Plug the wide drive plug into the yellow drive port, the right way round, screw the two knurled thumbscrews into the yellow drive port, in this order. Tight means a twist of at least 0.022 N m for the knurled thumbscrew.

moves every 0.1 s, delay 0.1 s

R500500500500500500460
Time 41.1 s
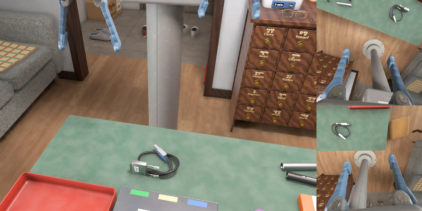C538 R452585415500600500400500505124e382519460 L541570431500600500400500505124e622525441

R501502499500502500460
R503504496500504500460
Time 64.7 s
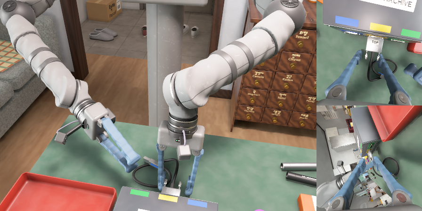C538 R481633361567531433479595524025e388583465 L506649355495597477402500520048e571568422

L485479502
R500500500 L494474501
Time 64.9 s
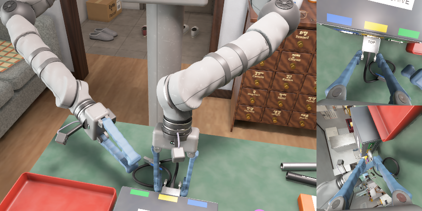C538 R481633360567531433479595524025e388582465 L503649355496597477402500519049e569566421

L497475501
L507483500
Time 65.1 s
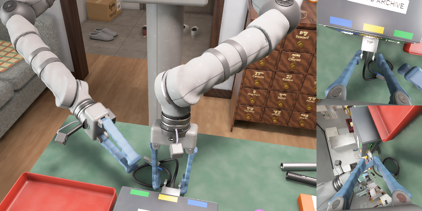C538 R482633360567532433479595524025e388583465 L503645355495597477402500519049e570564421

L517491499
L518504499
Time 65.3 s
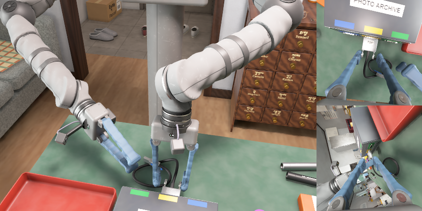C538 R481633360567531433480595524025e388583465 L503643355495597477402500520048e572563420

R500500500 L517519498
L511526499e502517505
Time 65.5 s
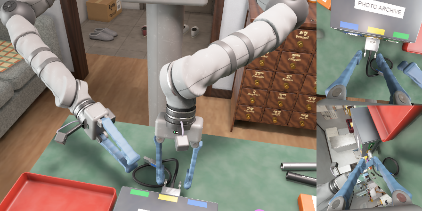C538 R481633361567531433480595524025e388583465 L505643355494597476402499521049e574564421

L508526499
L493518500
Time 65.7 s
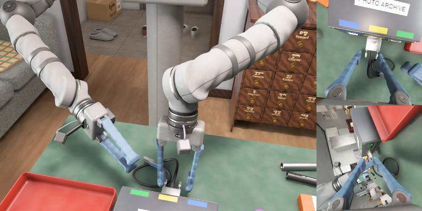C538 R481633361567531433480595524025e388583465 L506647355494597477402499521049e574566422

R500500500 L480509501
L478494502
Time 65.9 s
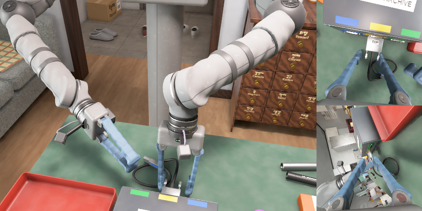C538 R481633361567531433479595524025e388582465 L506649355495597477402500520048e571568422

R499500500 L484480502
L494474501
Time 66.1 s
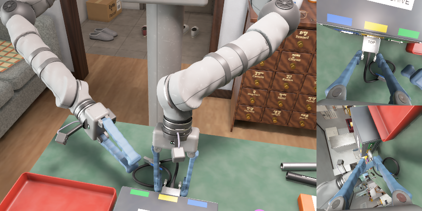C538 R481633360567531433479595524025e388582465 L503649355496597477402500519049e569567421

L497475501
R500500500 L507482500
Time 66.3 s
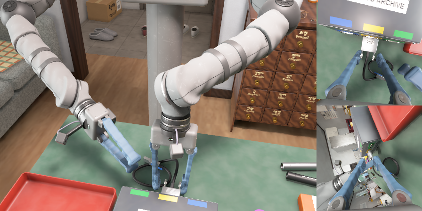C538 R482633360567531433479595524025e388583465 L503645355495597477402500519049e570564421

R500500500 L517491499
L519504499
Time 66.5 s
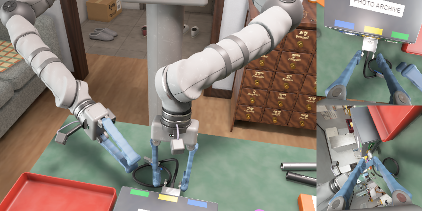C538 R481633360567531433480595524025e388583465 L503643355495597477402500520048e572563420

R500500500 L516519498
L508526500
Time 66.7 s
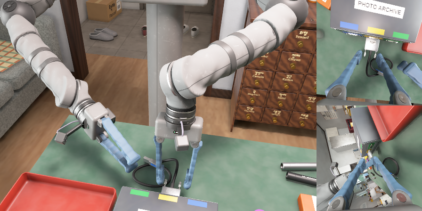C538 R481633361567531433480595524025e388583465 L505643355494597476402499521049e574564421

R500500500 L507526500
L504517500
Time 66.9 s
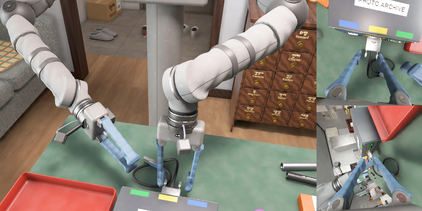C538 R481633361567531433480595524025e388582465 L506647355494597477402499521049e574566421

hold
L504505499
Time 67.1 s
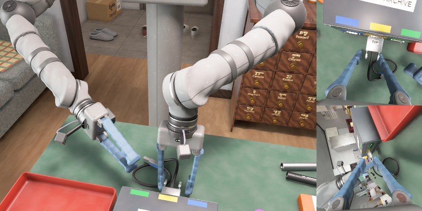C538 R481633361567531433480595524025e388582465 L506649355495597477402499521048e573567422

R500500500
hold
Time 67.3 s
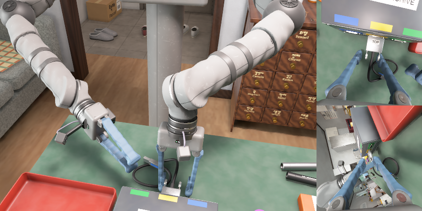C538 R481633361567531433480595524025e388582465 L506649355495597477402500521048e573567422

L504502499
hold
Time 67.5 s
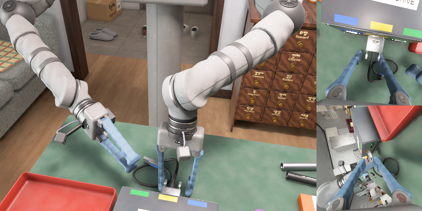C538 R481633361567531433480595524025e388582465 L506650355495597477402500521048e573567422

L494502500
L481502501e483505500
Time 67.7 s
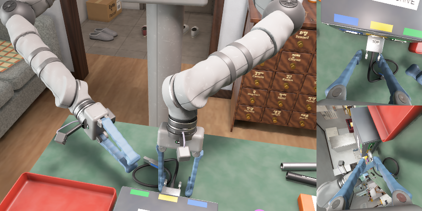C538 R481633361567531433480595524025e388583465 L506650355495597477402500521048e573567422

L478494502
L484482502
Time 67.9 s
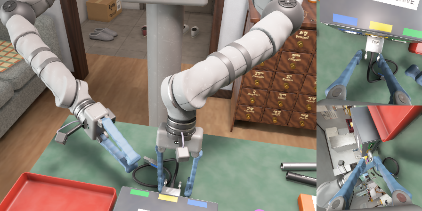C538 R481633361567531433479595524025e388583465 L504650355495597477402500520048e569568421

R500500500 L494475501
L495473501
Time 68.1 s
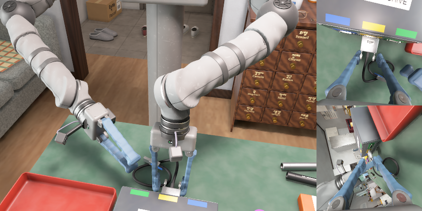C538 R482633360567532433479595524025e388583465 L503648355496597477402500519049e570566421

R500500500 L503480500
L515488499
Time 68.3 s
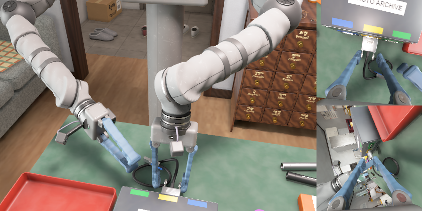C538 R481633360567531433479595524025e388583465 L503644355496597477402500519049e571564421

L519499499
R500500500 L518515498
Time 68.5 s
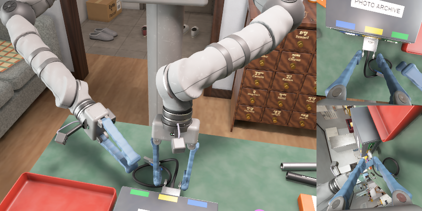C538 R481633361567531433480595524025e388583465 L504642355495597477402500520048e574563421

L511525499
R499500500 L510527499
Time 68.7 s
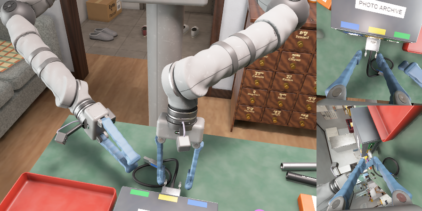C538 R481633361567531433480595524025e388583465 L506644355494597477402499521049e574565421

R500500500 L497519500
L482512501
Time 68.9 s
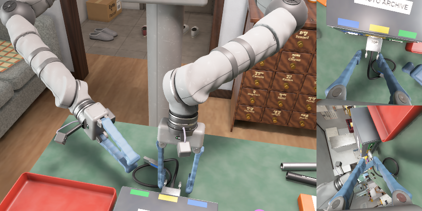C538 R481633361567531433480595524025e388582465 L506648355494597477402499521049e573567422

L478499502
R500500500 L481483502e488494497
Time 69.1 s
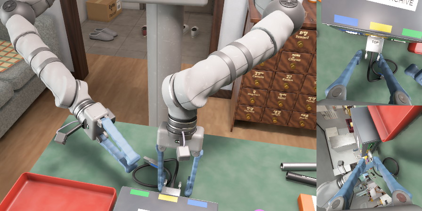C538 R481633361567532433479595524025e388582465 L504650355495597477402500520048e570567421

L493475501
L495473501
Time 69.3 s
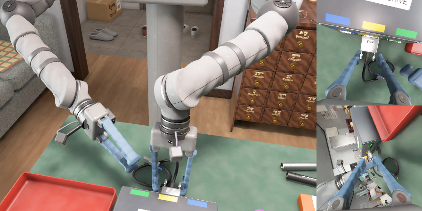C538 R482633360567532433479595524025e388582465 L503648355496597477402500519049e570566421

R500500500 L503480500
L515488499
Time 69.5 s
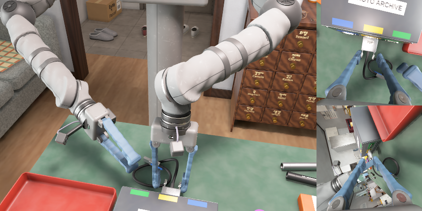C538 R481633360567532433479595524025e388583465 L503644355495597477402500519049e571564421

L519499499
R500500500 L518515498
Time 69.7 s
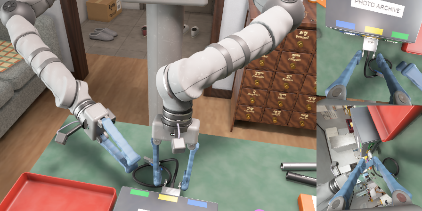C538 R481633361567531433480595524025e388583465 L504642355495597477402500520048e574563421

R500500500 L511524499
L510527499
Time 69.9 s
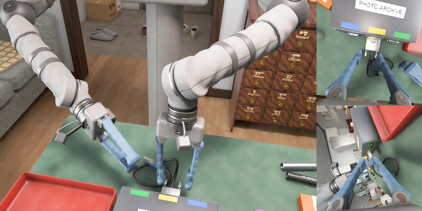C538 R481633361567531433480595524025e388583465 L505644355494597476402499521049e574565421

L498520500
R500500500 L482513501
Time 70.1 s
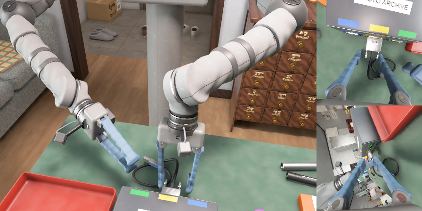C538 R481633361567531433480595524025e388582465 L506648355494597477402499521049e573567422

L478499502
L481483502
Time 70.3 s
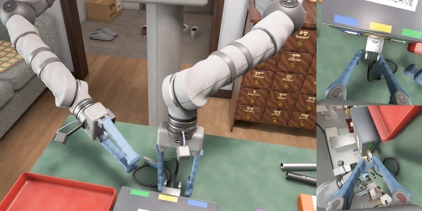C538 R482633360567532433479595524025e388582465 L504650355495597477402500520048e570567421

R499500500 L493475501
L495474501
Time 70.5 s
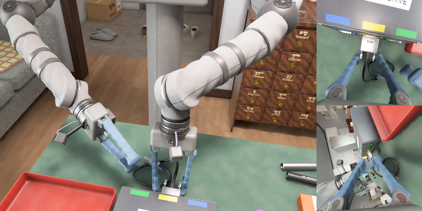C538 R481633360567532433479595524025e388582465 L503648355496597477402500519049e570565421

R500500500 L503479500e510492499
L515487499
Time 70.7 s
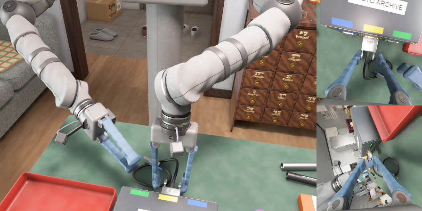C538 R481633360567532433479595524025e388583465 L503645355496597477402500519049e571564421

L519497498
L518513498
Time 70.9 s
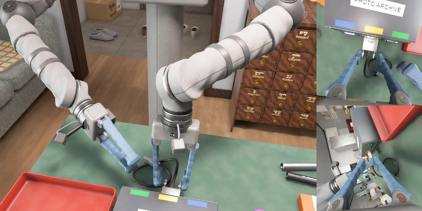C538 R481633360567531433480595524025e388583465 L504642355495597477402499520048e574563421

R500500500 L511524499
L510528499
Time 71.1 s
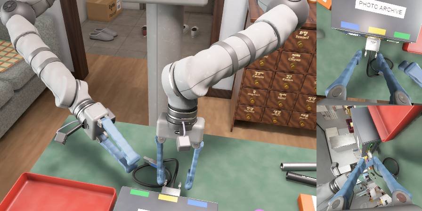C538 R481633361567531433480595524025e388583465 L505644355494597476402499521049e574565421

L498521500
L482513501
